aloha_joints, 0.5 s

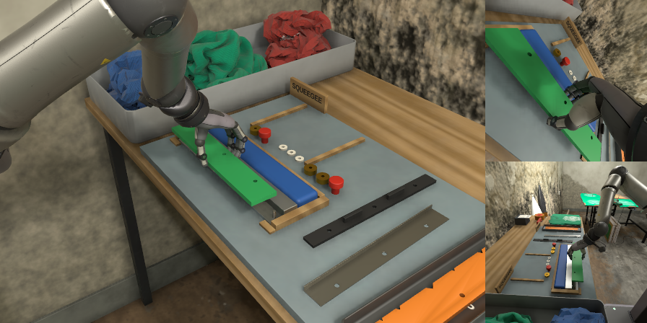R joints 131 29 33 127 -127 -47 106, 463 -84 69, 0 -7 -100, 100 5 0, 46, tips 14 7 105, 17 66 105, 3 66 105, -10 65 102. Torso joints 748. Base. Camera 85 -756 582, 44 69 -57, 83 -55 -3
[2.291, 0.508, 0.572, 2.208, -2.213, -0.820, 1.848, 0.57, 0.014, 0.007, 0.105, 0.017, 0.066, 0.105, 0.003, 0.066, 0.105, -0.010, 0.065, 0.102, 0.748, 0.000, 0.000, 0.000]

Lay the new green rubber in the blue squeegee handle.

[2.267, 0.517, 0.567, 2.207, -2.256, -0.805, 1.855, 0.39, 0.013, 0.031, 0.101, 0.018, 0.052, 0.102, 0.003, 0.058, 0.103, -0.010, 0.061, 0.101, 0.748, 0.000, 0.000, 0.000]
